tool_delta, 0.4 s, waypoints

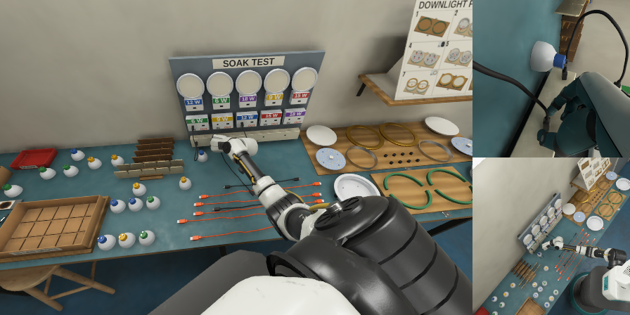R -81 663 646, -8 56 83, -99 1 -11, 11, tips 15 28 125, 15 65 126, 7 44 74, -10 40 66, -22 39 60. Base. Head -36 50. Camera 717, 0 77 64, 100 0 0

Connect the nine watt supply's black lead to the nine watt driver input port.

R500500494500500500501t500499500i499500500m500500500r500500500l501501499 B500500500
